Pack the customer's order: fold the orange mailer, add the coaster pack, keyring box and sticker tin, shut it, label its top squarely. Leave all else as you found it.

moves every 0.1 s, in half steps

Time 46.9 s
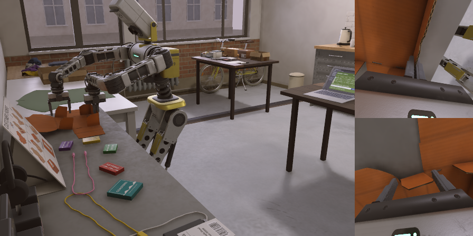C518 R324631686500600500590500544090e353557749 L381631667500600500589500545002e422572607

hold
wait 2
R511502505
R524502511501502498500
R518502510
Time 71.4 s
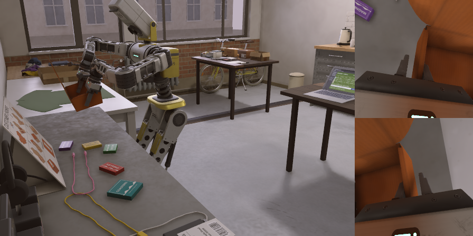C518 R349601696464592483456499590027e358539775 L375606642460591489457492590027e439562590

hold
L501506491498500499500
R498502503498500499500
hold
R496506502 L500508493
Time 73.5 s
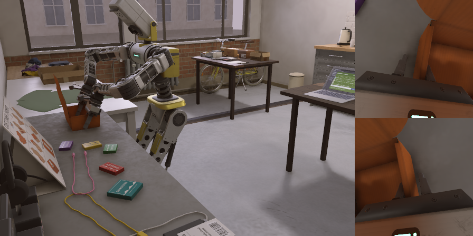C518 R345635689461587471455509589026e356558771 L372635636456587479457501590034e441575593

hold
hold
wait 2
R490506500511502505496 L489508498495498497488
R483504496522502507500 L481506499495498494500
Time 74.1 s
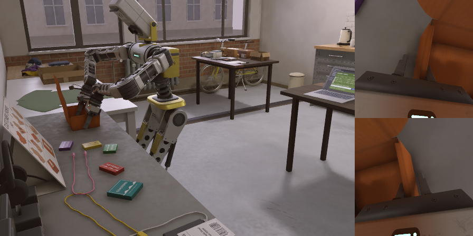C518 R345635689460588474455506589022e356558769 L371635636458588478457502590030e440575593

R485516494517502507500 L482518498493498495500
R491528499509500504500 L493530495494498498500
R499528502503500502500 L498532499
hold
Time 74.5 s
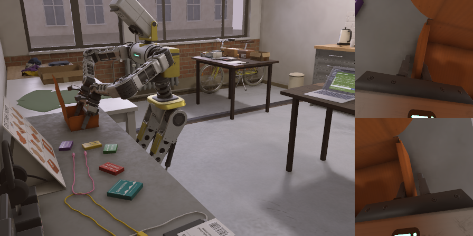C518 R343636689457588481455497589022e355558764 L369636636460588476456504590022e438575595

L498526499496500499500
L498526499
hold
hold
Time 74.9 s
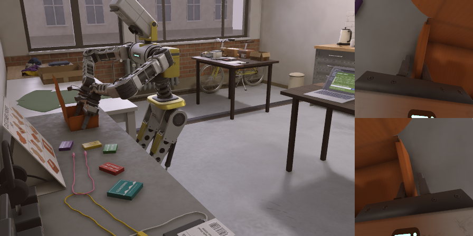C518 R343636689458589481455498589022e355558764 L369636636460589476457505590022e437575595

hold
hold
hold
hold
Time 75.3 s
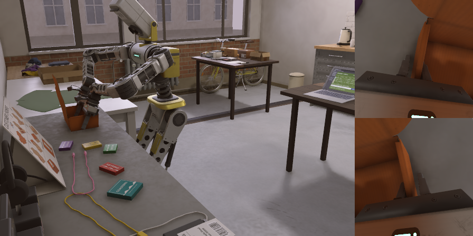C518 R343636689458589482455498589022e355558764 L369636636461589476457505590022e437575595

R497522501
hold
hold
hold
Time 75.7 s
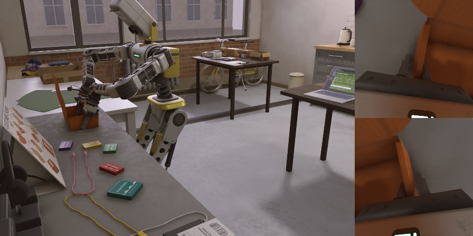C518 R343636689458589482455497589022e355558764 L369636636461589476457505590022e437575595

hold
hold
hold
hold
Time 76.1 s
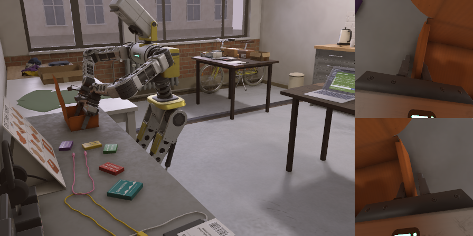C518 R343636689458589482455497589022e355558764 L369636636461589476457505590022e437575595

hold
hold
hold
R497522501502502504523 L498524499496498502523
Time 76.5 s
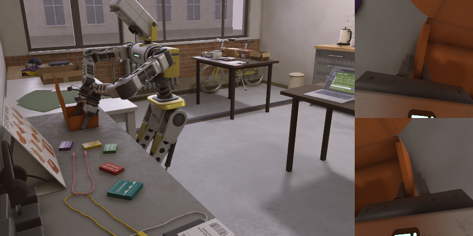C518 R343636689458589482455497589022e355558764 L369636636461589476457505590022e437575595

hold
hold
hold
hold
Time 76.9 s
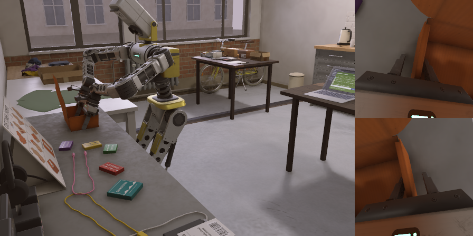C518 R343636689458589482456497590045e355558763 L369636636460589476456504590045e437575595

R495512494496500502500e499502497 L495516497499498502500
R489500485491498499500e499494504 L489504495504496505500
R486496485493498500500 L486498495504496508500
R493498493496500502500 L492500497
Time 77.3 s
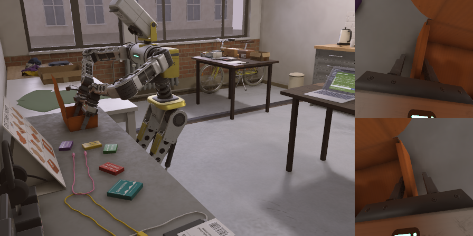C518 R341635687459589478455501589045e354557764 L368635635459589479455501589045e438575594

R499470497 L497472501e495482497
R500430500 L499434502e491460492
R499402504 L501408498e496454488
R503400507 L509404494
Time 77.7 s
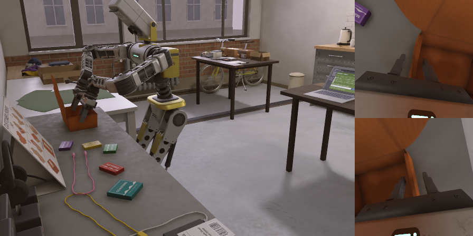C518 R341622687458588478455501589045e355550767 L368623635458588478455501589045e438569592

R503404517502500497500 L527416482503498495500
R507408529504502491500 L549432471505498489500
R512412542503502488500 L568452457509496484500
R515416552505504486500 L578470449510496482500
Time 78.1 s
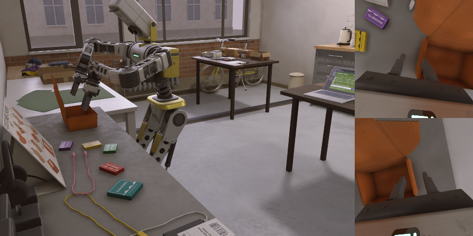C518 R343602693463591480456502590045e358540775 L377607629465592481453500588045e445561586

R516420557507504486500 L581480446510496482500
R517422560509504484500 L582482447510494485500e588474468
R517422560507504483500 L583482446510494485500e589478476
R517422560506504485500 L585482447510496482500e589484483
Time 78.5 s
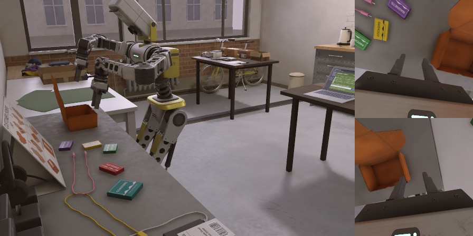C518 R347584706473595485459503591045e364535786 L395603617476596487450499587045e465556579

R517422560507504486500 L583482446510496482500e590480489
R516422562507504486500 L581482446509494484500
R516420562509504484500 L558488465506496487500
R517422560509504484500e521480522 L523494487
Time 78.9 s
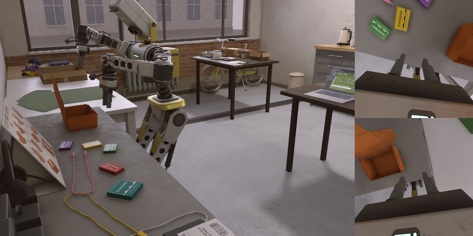C518 R351566719483598490461503592045e369532794 L412599607487599493447499585045e482553578

R511446541505504489500
R502478518
hold
hold
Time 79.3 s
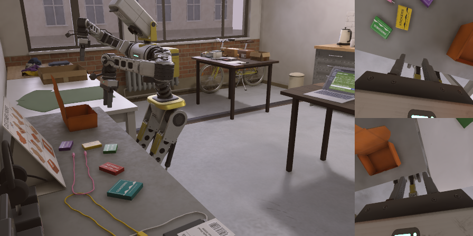C518 R352559725488599492463503593045e371530796 L412599607488599493447500585045e482553578

hold
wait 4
L503500499
hold
hold
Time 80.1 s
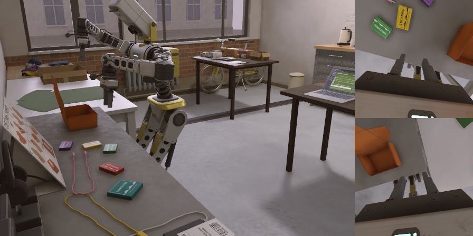C518 R352559725488599493463502593045e371530795 L412599607488599493447500585045e483553578

hold
B500500501
B500500504
B501500510
B501500518
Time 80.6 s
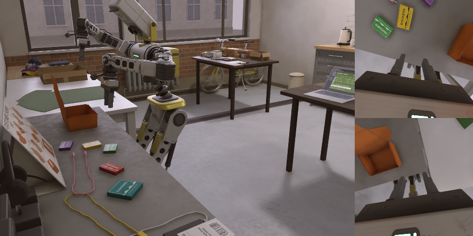C518 R352559723488599492461502592045e370530794 L414599606488599493446500584045e484553578

B502500525
R501500498 L503500499 B502500531
B502500537
B503500543
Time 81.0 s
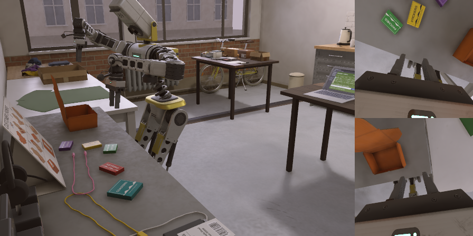C518 R350559712489599491453502588045e362530785 L423599601489599492439500579045e496553580

B504500549
B504500555
R499500497 B504500560
R501500498500498500500 B504501564
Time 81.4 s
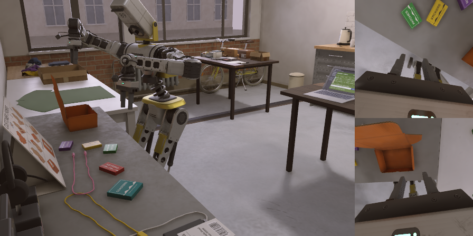C518 R349559693490599490439502580045e349529766 L439599595490599490427500568045e515553586

L501500498 B504501568
B504500572
B505500576
B506500579
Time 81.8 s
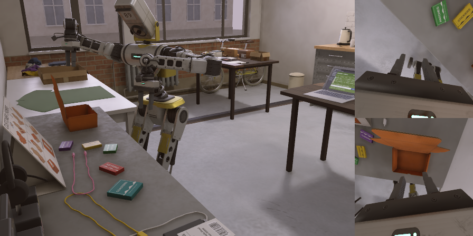C518 R354559667493599488423502564045e337529738 L462599591493599488414500550045e538553599

B506501581
B505501582
L502500501 B505500583
B505500584
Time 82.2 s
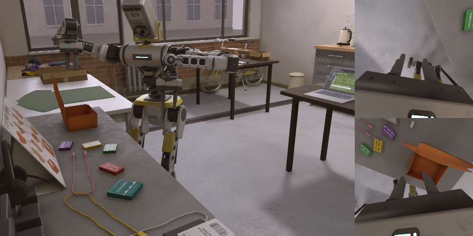C518 R365559640496599487410502543045e332529705 L489599593496599487404500527045e561553619

B506500584
B506501584
B505501583
B505500581
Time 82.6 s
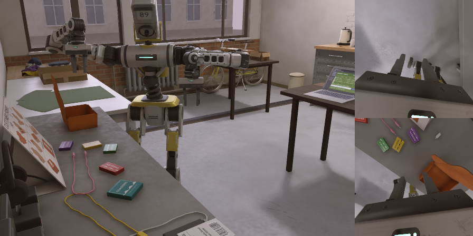C518 R384559615500599486402502519045e335529670 L516599602499599486400500502045e578553646

B505500579
B505500576
B505501573
L500500500 B505500570
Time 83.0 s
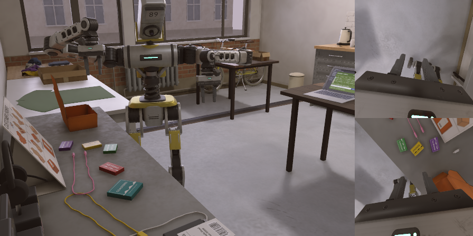C518 R405559598503599486400502495045e345529640 L537599616503599486402500479045e587553672

B504500566
B504500561
B504501556
B504500550
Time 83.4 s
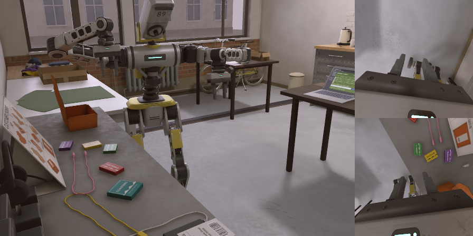C518 R425559588506599487403502477045e358529617 L551599630505599487408500461045e590553695

B503500545
L498500499 B502500539
B502500533
B502500526
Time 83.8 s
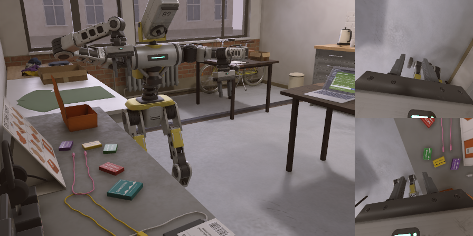C518 R439559584507599488406502465045e369529605 L559599640507599488413500450045e590553710

R498500499 L498500499 B501500520
R497500501 B501500513
R497498501500502500500 B501500506
B505500501
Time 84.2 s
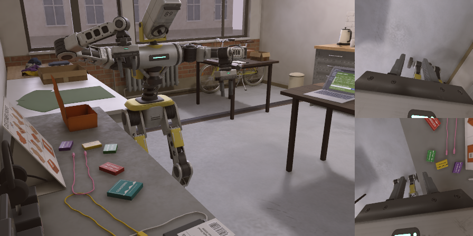C518 R444559582507599488408502461045e373530600 L561599644507599488416500446045e589553715

R500500500 B515500500
B529500500
B542500500
B551500500
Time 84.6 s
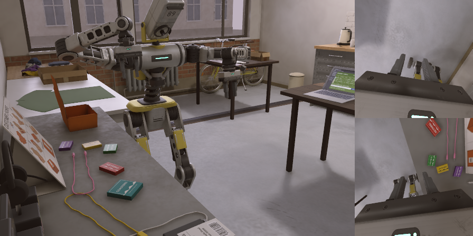C518 R449559573508599488408502462045e378530591 L566599634507599488416500446045e594553705

B558500500
B561500500
B561500500
B557500500
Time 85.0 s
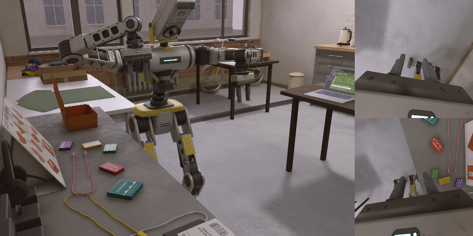C518 R461559549507599488408502462045e390530568 L578599611507599488416500446045e606553682

B549500500
R499500502 B539500500
L499498502 B527500500
B514500500
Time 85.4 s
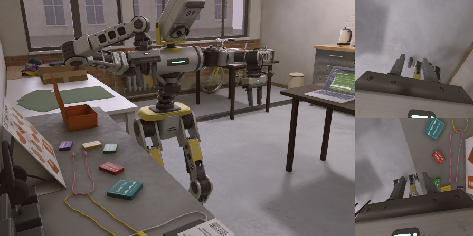C518 R470559533507599488408502462045e399530552 L587599595507599488416500446045e615553666

hold
hold
hold
hold
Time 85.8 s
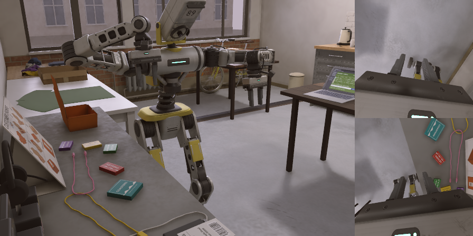C518 R470559533507599488408502462045e399530551 L587599595507599488416500446045e615553665

hold
hold
R489534470502512501540
R477566441504524501540
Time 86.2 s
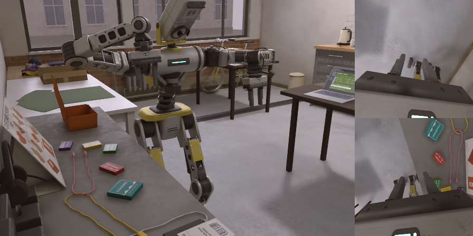C518 R469562530507599488406502465062e398531551 L587599595507599488416500446045e615553665

R474580429506528502540
R474578431504528501525
R474578431504528501500
R473578430504528501500
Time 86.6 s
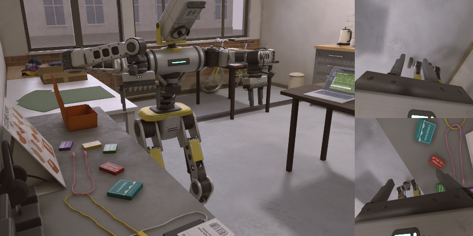C518 R463579515504600492401503486110e397538550 L587599594507599488416500446045e615553665

R473578430504528501500
R474578431504528501500e513514487
R477578431504526501500e521510483
R477578431504526501500
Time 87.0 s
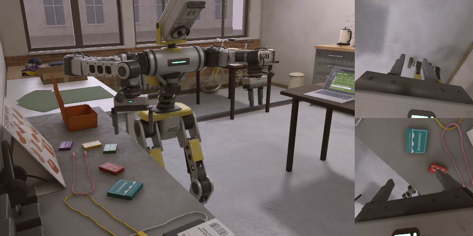C518 R458596500502600496400502506110e400541547 L587599594507599488416500446045e615553665

R475578430503528502500
R475576430503528502500
R478574434504528501500
R480568440503524499500
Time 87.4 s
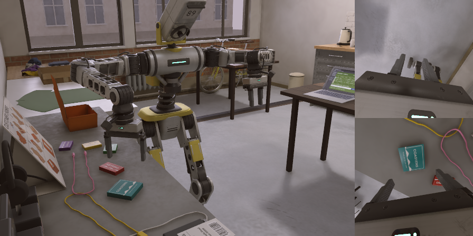C518 R452613485500600500404500527110e408547542 L587599594507599488416500446045e615553665

R489542463500514500500
hold
R504498498
hold
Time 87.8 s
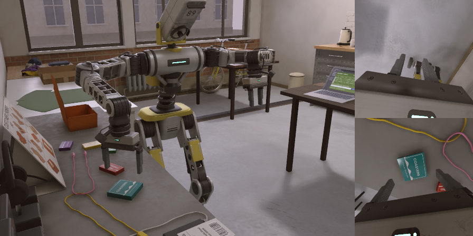C518 R450619481500600500406500533110e412549540 L587599594507599488416500446045e615553665

hold
hold
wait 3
R499498502
hold
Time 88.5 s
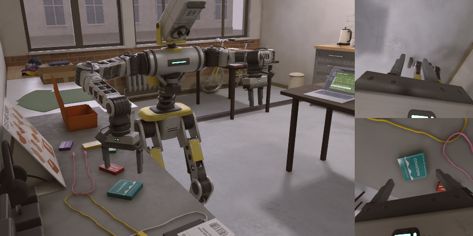C518 R450618481500600499406500533110e412549540 L587599594507599488416500446045e615553665

hold
hold
R500528500
R500556500
R498570499
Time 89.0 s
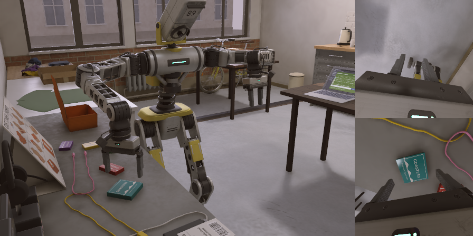C518 R450624481500600500406500533110e413551540 L587599594507599488416500446045e615553665

R499566497
R500554500
R502540501
R500522500
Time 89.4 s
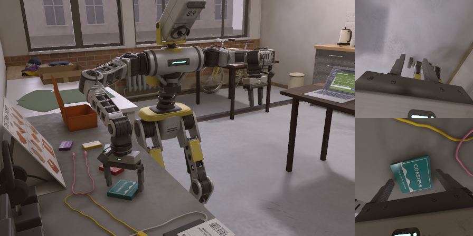C518 R450636480500600500406500533110e415556539 L587599594507599488416500446045e615553665

R500508500
hold
hold
R500500500501500498477
hold
